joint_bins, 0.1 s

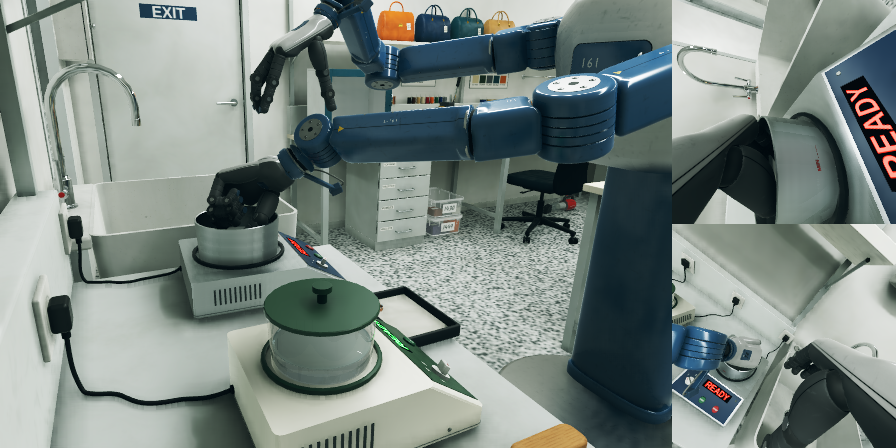R joints 74 54 -57 108 -121 87 -134, 775 -307 356, 0 0 -100, 100 0 0, 136, tips 21 -15 175, 30 148 177, 6 149 178, -18 150 173, -40 147 146. L joints 72 -1 -85 52 33 -42 -4, 984 -164 99, 58 31 -75, -45 89 2, 12, tips 21 -43 176, 22 -89 178, 9 -62 94, -14 -59 84, -31 -58 76. Torso joints 392. Camera 1163 705 424, -41 -86 -31, -90 43 2

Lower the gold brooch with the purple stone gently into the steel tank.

128 128 128 128 128 128 128 255 128 128 128 128 128 128 128 128 128 128 128 128 128 128 128 128 128 128 128 128 128 128 14 128 128 128 128 129 128 129 128 128 128 128 128 128 128 128 128
